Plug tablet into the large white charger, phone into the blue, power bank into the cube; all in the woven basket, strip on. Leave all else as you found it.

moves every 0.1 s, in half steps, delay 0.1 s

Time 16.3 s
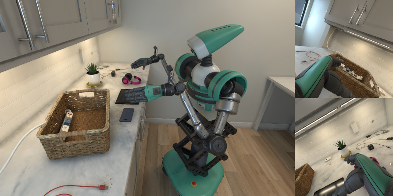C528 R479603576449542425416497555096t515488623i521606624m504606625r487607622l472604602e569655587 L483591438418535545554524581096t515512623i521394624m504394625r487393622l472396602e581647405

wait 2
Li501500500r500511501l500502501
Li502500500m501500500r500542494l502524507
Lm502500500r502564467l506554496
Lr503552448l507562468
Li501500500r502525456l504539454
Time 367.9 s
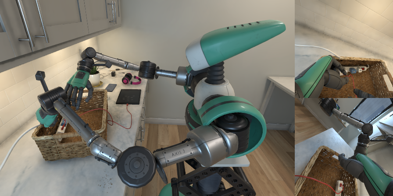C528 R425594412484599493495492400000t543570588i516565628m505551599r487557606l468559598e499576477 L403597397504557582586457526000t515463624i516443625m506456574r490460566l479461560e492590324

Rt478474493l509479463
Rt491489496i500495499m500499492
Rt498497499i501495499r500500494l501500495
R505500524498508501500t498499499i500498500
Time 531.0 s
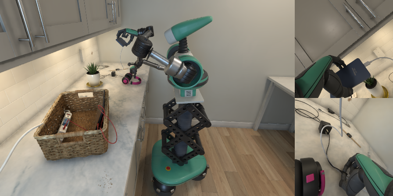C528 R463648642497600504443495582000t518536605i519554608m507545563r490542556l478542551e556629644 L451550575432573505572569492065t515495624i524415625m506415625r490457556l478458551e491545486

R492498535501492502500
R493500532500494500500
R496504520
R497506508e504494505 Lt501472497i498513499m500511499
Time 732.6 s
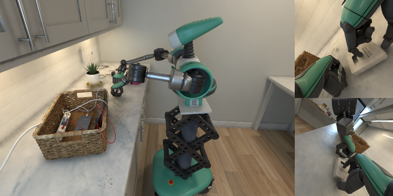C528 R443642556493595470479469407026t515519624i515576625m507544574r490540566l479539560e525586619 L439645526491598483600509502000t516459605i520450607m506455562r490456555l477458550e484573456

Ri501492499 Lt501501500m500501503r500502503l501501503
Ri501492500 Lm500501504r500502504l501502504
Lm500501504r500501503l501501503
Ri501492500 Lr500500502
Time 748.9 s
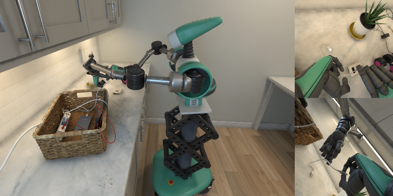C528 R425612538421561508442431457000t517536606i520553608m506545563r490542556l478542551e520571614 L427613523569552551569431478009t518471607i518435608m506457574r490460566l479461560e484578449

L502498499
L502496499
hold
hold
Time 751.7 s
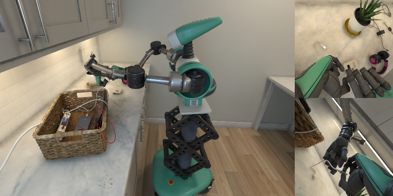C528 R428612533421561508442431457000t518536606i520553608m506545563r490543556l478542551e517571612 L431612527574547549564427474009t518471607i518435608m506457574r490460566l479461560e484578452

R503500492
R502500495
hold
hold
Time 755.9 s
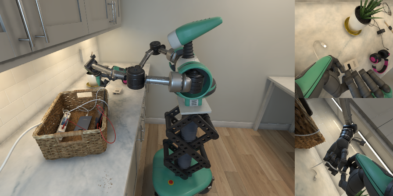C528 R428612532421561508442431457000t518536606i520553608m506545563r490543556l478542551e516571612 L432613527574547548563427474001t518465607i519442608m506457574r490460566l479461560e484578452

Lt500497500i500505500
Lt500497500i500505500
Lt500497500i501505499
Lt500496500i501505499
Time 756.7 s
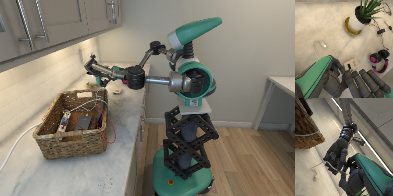C528 R429612532421561508442431457000t518536606i520552608m506545563r490543556l478542551e516571612 L432613527574547548563427474000t518463607i519443608m506457574r490460566l479461560e484578452

R500498500501500502500 Lt500502500i500500501
R500498500499496507500 Lt500499500
R501500502496494511500 Li500502500
R501500502495492513500 L503500501
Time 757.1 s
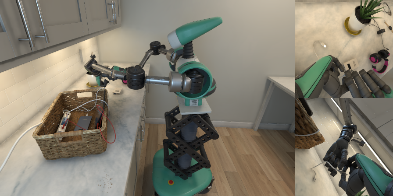C528 R428612531419558506445429456000t518536606i520553608m506545563r490543556l478542551e517572613 L432613527574547548563427474006t518468607i518437608m506457574r490460566l479461560e484578452

R501500502497492512500
R502500499500496509500
R502500499500498504500 L500500500
hold
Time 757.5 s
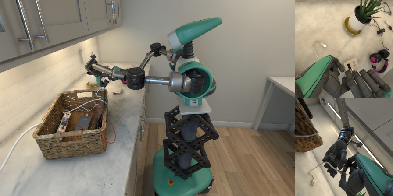C528 R428612532415553502452424456000t518536606i520552608m506545563r490543556l478542551e518574614 L432613527574547548563427474006t518468607i518438608m506457574r490460566l479461560e484579452

hold
hold
R500498500 Lt500496500i501505500
hold
Li501505500
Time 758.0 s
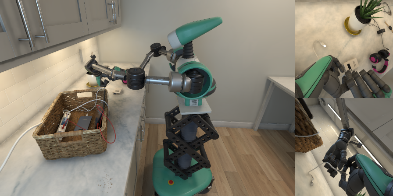C528 R428612531415552501453424456000t518536606i520552608m506545563r490543556l478542551e518575614 L432613527574547548563427474001t518465607i519441608m506457574r490460566l479461560e484579452

Lt500498500i500505500
Li500505500
Lt500499500i500505500
Lt500498500i501505500
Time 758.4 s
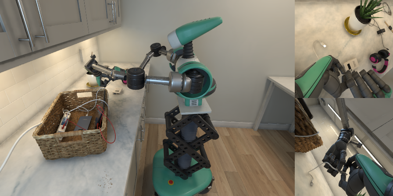C528 R428612531415552501453424456000t518536606i520552608m506545563r490543556l478542551e518575614 L432613527574547548563427474000t518463607i519446608m506457574r490460566l479461560e484579452

Lt500497500i501505499
Lt500495500i500501500
Lt500497498i500504498r500500499l500500499
Lt500495497i501506497m500500498r500500498l500500498
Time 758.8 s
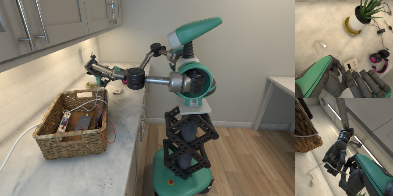C528 R428612531415552501453424456000t518535606i520552608m506545563r490543556l478542551e518575614 L432613527574547548563427474000t518462608i519447609m506457574r490460566l479461560e484579452

Li501506496m500500497r500500497
Ll500500498
Lm500500498r500499498l500499498
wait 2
Rt501503499i500497498 Lm500500499
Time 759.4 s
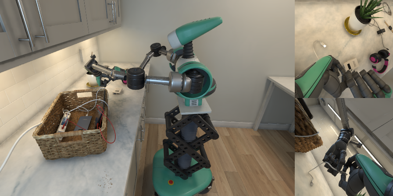C528 R428612531415552501453424456000t518535606i520552608m506545563r490543556l478542551e518575614 L432613527574547548563427474000t518462607i519449608m506456571r490459563l478460557e484579452

Rt499500500i500499500
Rt500499500i500501500
Rt500498500i500502500
Rt501497500i500503500
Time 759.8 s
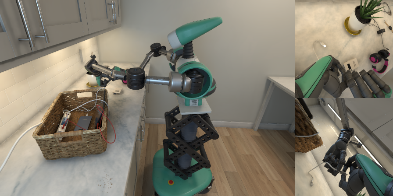C528 R428612531415552501453424456000t518535606i520553608m506545563r490543556l478542551e518575614 L432613527574547548563427474000t518462607i519449608m507456570r490459563l478460557e484579452

Rt500496501i500503500
Rt500492502i499511500m500499504r500500503l500499503
Rt499490501i498513499m500498507r500499504
Rt499493500m500498508r500498507l501498506
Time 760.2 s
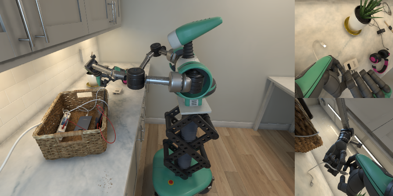C528 R428612531415552501453424456012t518526607i519564608m506544566r490542559l478541553e518575614 L432613527574547548563427474000t518462607i519449608m507456570r490459563l478460557e484579452

Rt499498499m500500506
Ri499502500m500501504r500501503l500500503
Rm500501503r500500502l500500502
Rt500501500r500500502l500500502
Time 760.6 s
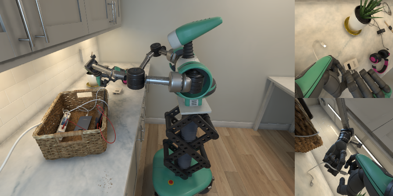C528 R428612531415552501453424456017t517524606i517569607m506544573r490541564l478540558e518575614 L432613527574547548563427474000t518462607i519449608m507456570r490459563l478460557e484579452

Rr500499502
hold
Rr500499501
hold
R501498502
R503494505
R506486513e512486508
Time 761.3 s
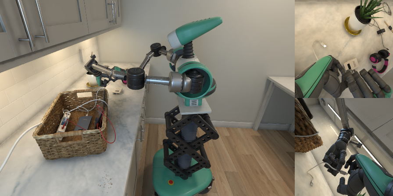C528 R428612532415552501453424456016t517525607i517569608m506544574r490540566l478539559e518575614 L432613527574547548563427474000t518462607i519449608m507456570r490459563l478460557e484579452

R507478521e522484514
R511470528
R515460537
R513466533 L503500501
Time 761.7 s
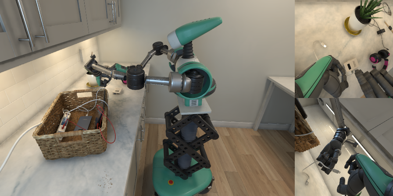C528 R430607537415552502452424456016t517525607i517569608m506544574r490540566l478539559e523572617 L432613527574547548563427474000t518462607i519449608m507456570r490459563l478460557e484579452

R508482518
hold
hold
hold
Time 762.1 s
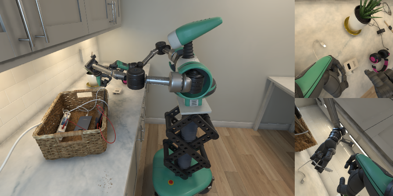C528 R432603540415552501453424456016t517525607i517569608m506544574r490540566l478539559e529572620 L432613527574547548563427474000t518462607i519449608m507456570r490459563l478460557e484579452

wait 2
Rt500498504i499504506
Rt501489513i498515515
Rt500475517i498528516
Rt499468512i500530509
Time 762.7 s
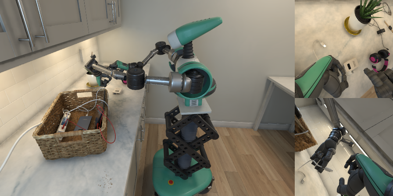C528 R432603540415552501453424456022t517522612i516575615m506544574r490540566l478539559e529572620 L432613527574547548563427474000t518462607i519449608m507456570r490459563l478460557e484579452

Rt499475504
Rt498487500i500508499
Rt499495499i500502499
hold
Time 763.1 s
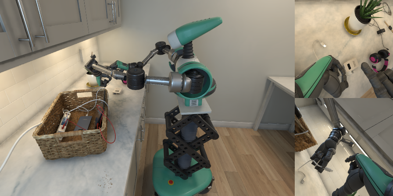C528 R432603540415552501453424456070t516489623i515605624m506544574r490540566l478539559e529572620 L432613527574547548563427474000t518462607i519449608m507456570r490459563l478460557e484579452

R501502502501498497500t499506501i500498501 L500502500499500503500
R504510509502490490500t500512501i500495501 L504510498493498510500
R508520516505480482500t500514501i500490501 L508520494487498519500
R510526522507474477500t500511500i500488500 L512524492482498524500
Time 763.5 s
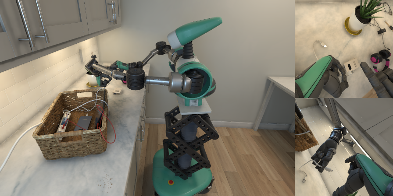C528 R432605541418557498451427452059t515497625i515600625m506544574r490540566l478539559e533573622 L432615527572552547567429477000t518462607i519449608m507456570r490459563l478460557e483578447

R512526521507472477500t500510500i500490500 L513524494481496524500
R512526521507472477500t500512500i500490500 L511524495481496526500e503474468
R511526519506472475500t500513500i500489500 L508526494481498526500
R510526517506472475500t500511500i500490500 L508526494481498524500
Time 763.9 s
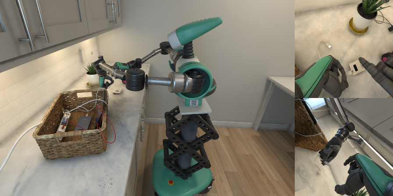C528 R435612545430570486450438439038t515511625i515585626m506544574r490540566l478539559e540571625 L434621525559570540579440487000t518462607i519449608m507456570r490459563l478460557e484574440

R509528515505472478500t500502500i500491500 L511526495482498524500
R507524515504476480500t500501500 L509520496483498521500
R505516511504480485500t500498500i500498500 L506518495486498517500
R505514511504482485500t500509499i500491499m500500499r500500499e494492496 L507516497488498517500
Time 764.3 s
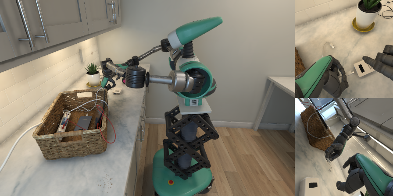C528 R437617549445580477454448428027t515517625i515575626m506544574r490540566l478539559e539564623 L435627524546583531588453496000t518462607i519449608m507456570r490459563l478460557e484570438

R507520515505480482500t500502500i500499500m500500501r500501500e490508498 L509520496486498517500
R507530521507476477500i500501500m500500501e486512498 L510524498483498521500
R507528521507474477500t500498500m500500501r500500501e480506494 L512526497481496524500
R508530518507474477500e471504489 L511528495481496524500
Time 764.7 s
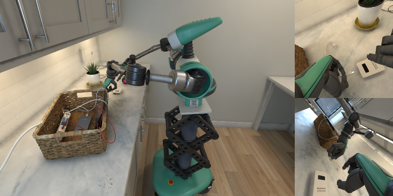C528 R439622552461588473460457419023t515520625i515573626m506544575r490541566l478539559e536566623 L437632523533592522594466502000t518462607i519449608m507456570r490459563l478460557e485567439

R508528518507472477500e465508487 L511528495481498526500
R508530518507472477500e463514486 L511528495481498526500
R508530518507474477500e462512485 L512528497481498524500
R509528515507474477500e458512482 L512528497481498522500
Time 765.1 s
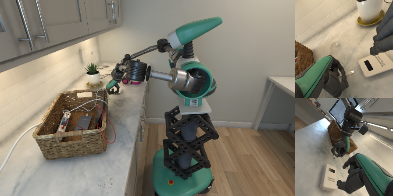C528 R442629556482594471470467410024t515520624i515574626m506544575r490540566l478539559e529568620 L438638521515598509599485508000t518462607i519449608m507456570r490459563l478460557e485564443

R507518510506482484500e469508486 L508518498487498515500
L504508498494498507500
R500498500
R500498500500500500500
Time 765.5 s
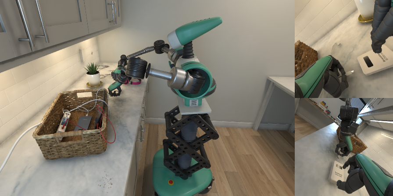C528 R444632558494596473477472407024t515520624i515574626m506544575r490540566l478539559e526569618 L439641521506600502599494510000t518462607i519449608m507456570r490459563l478460557e485563446

hold
hold
R503516501498496501500 L500504504
R505532502497494503500 L502508508502498499500
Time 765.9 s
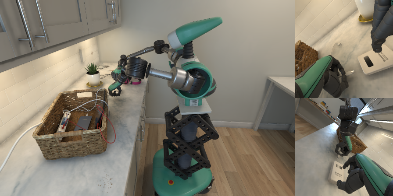C528 R443632558494596473477472407024t515520624i515574626m506544575r490540566l478539559e525569618 L439641521506600502599494510000t518462607i519449608m507456570r490459563l478460557e485563446

R504536500497496503500 L502510510502496499500
R501528497 L502508508501496497500
R499516494 L500506504499496498500
R498508492 L499504503500496500500
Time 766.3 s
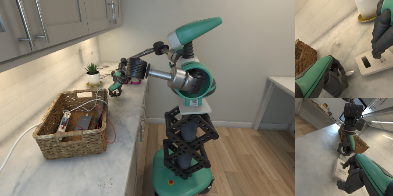C528 R444639558493595471480470407024t515520624i515574626m506544575r490540566l478539559e524573618 L439644523507600502599493512000t518462607i519449608m507456570r490459563l478460557e485565448

R498510492 L501504502
R499516494 L502502504
R501520497 L502502504
R501520502
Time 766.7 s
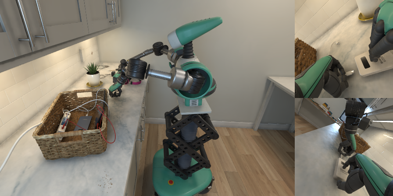C528 R444641556493595471480470407024t515520624i515574626m506544575r490540566l478539559e523574617 L439644523507600503599493513000t518462607i519449608m507456570r490459563l478460557e485565449

R501522502
hold
Ri500497500
hold
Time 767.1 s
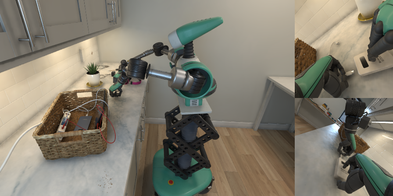C528 R444642556492595469481468407025t515520624i515576625m506544575r490540566l478539559e523574617 L440644524506600503599493513000t518462607i519449608m507456570r490459563l478460557e485565449

L496500502
Ri500497500
Ri500496500 L498500501502502499500
L498500501504502500500
L497500503507502501500
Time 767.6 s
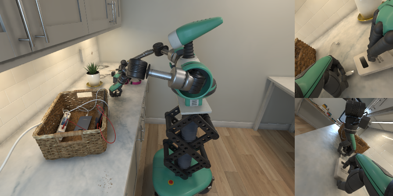C528 R444642556492595469481468407025t515519624i515576625m506544575r490540566l478539559e523574617 L440644524507600503599493513000t518462607i519449608m507456570r490459563l478460557e485565449

L498500505
Ri500496500 L497500503503502501500
Ri500495500 L497500503e501496502
Le501496502
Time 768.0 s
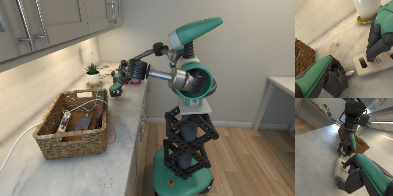C528 R444642556492595469481468407025t515519624i515575625m506544575r490540566l478539559e523574617 L440644525506600506599494511000t518462607i519449608m507456570r490459563l478460557e485565447

hold
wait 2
Ri501495501
L494504501
Ri501494500
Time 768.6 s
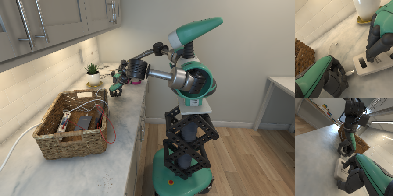C528 R444642556492595469481468407025t515519624i515575626m506543574r490540566l478539559e523574617 L440644525505600506599494511000t518462607i519449608m507456570r490459563l478460557e485565448

hold
hold
L499502503
L500502504
L501502506
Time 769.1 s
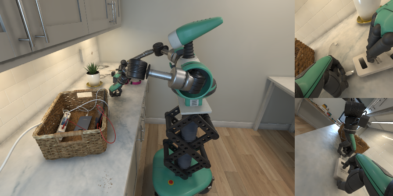C528 R444642556492595469481468407024t515519624i515575626m506543574r490540566l478539559e523574617 L440644525506600506599494511000t518462607i519449608m507456570r490459563l478460557e485566448

L499500507
hold
L497502503
hold
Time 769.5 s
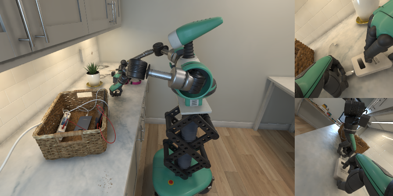C528 R444642556492595469481468407025t515519624i515575626m506543574r490540566l478539559e523574617 L440644526506600506599494511000t518462607i519449608m507456570r490459563l478460557e485566449

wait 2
L496500502
L497500503
Ri500494499 L498502505
L500502504
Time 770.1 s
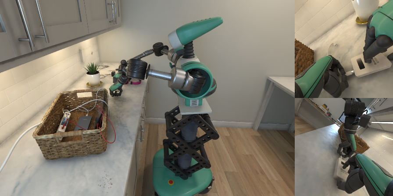C528 R444642556492595469481468407025t515519624i515575626m506543574r490540566l478539559e523574617 L440644527506600506599494511000t518462607i519449608m507456570r490459563l478460557e485566449

hold
L497500503
hold
L497502503
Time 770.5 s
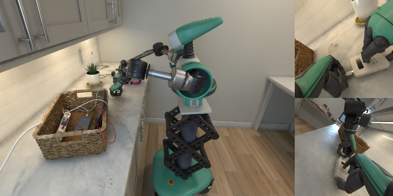C528 R444642556492595469481468407024t515519624i515574625m506543574r490540566l478539559e523574617 L440644527505600506599494511000t518462607i519449608m507456570r490459563l478460557e485566450

Ri501494500 L497502503
L498502505
hold
L498502505
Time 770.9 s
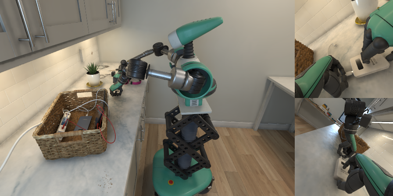C528 R444642556492595469481468407024t515519624i515574625m506543574r490540566l478539559e523574617 L440644528506600506599494511000t517462607i519449608m507456570r490459563l478460557e485566450

hold
hold
hold
hold
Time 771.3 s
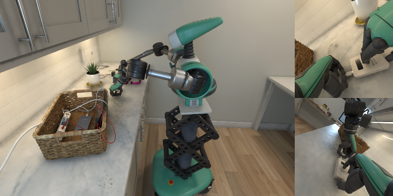C528 R444642556492595469481468407024t515519624i515574625m506543574r490540566l478539559e523574617 L440644528506600506599494511000t517462607i519448608m507456570r490459563l478460557e485566450

hold
Ri501494500
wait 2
Ri500494500
R502520499 L501502506
hold
R499520498 L500502509
hold
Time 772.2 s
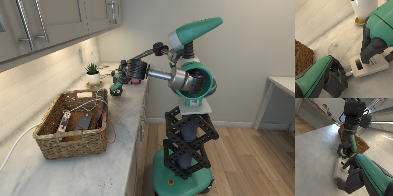C528 R444641556492595469481468407024t515519624i515573625m506543574r490540566l478539559e523574617 L440644528505600506599494511000t517462607i519448608m507456570r490459563l478460557e485566451

R500522500
Ri501497500 Li501506496r500500499
Lt502494497i502507496m500500499l501500499
Ri501498500
L501500506t502493496i502508495r500500499
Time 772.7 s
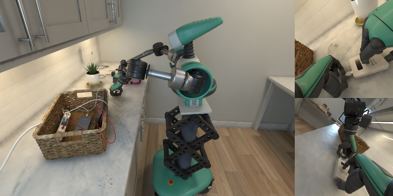C528 R444641555492595469481468407024t515519624i515572625m506543574r490540566l478539559e523574617 L440644528505600506599494511000t517462607i520448608m507456570r490459562l479460556e485566451

R501522502 L501500502t502492495i499508495m500500499r500499499l500500499
R502522504i500499501 L500500500m500500498r500499498
L500500500t502491495l500500499
L499500498t502490494i496507495
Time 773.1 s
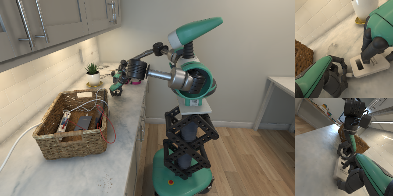C528 R444642556492595469481468407025t515519624i515575626m506543574r490540566l478539559e523574617 L440644528506600506599494511000t516462607i524450608m507456568r490458560l479460555e485566450

L497500495i497508495m500499498r500500498l500499498
L496502495t503492496i497506496m500500497r499499497
Ri500496499 Lt503494497m500500497l500499498
L496502502t504496498i501505497m500500499r500500499
